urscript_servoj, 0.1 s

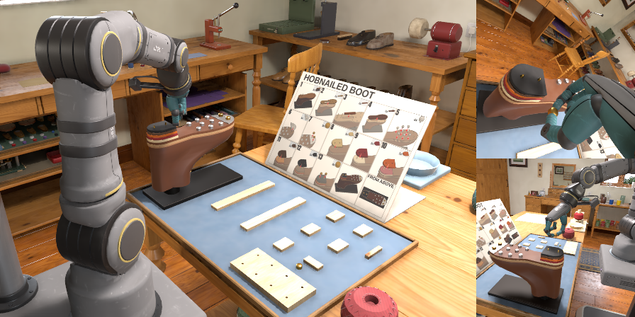R joints -27 -3 10 111 9 35 -14, 382 286 228, 0 -1 -100, 69 72 -1, 3, tips 15 28 90, 15 49 91, 5 38 54. Torso joints 501. Base. Camera -140 -553 609, 58 69 -43, 76 -64 -1
servoj([-0.4752, -0.0471, 0.1828, 1.9455, 0.1584, 0.6125, -0.2519])
rq_move(245)
set_thumb([0.015, 0.028, 0.090])
set_index([0.015, 0.049, 0.091])
set_middle([0.005, 0.038, 0.054])
set_torso([0.501])
set_base([0.000, 0.000, 0.0000])

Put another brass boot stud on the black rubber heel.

servoj([-0.5488, 0.0423, 0.2726, 1.8665, 0.0267, 0.5954, -0.0621])
rq_move(255)
set_thumb([0.015, 0.031, 0.089])
set_index([0.016, 0.046, 0.090])
set_base([0.000, 0.000, 0.0001])
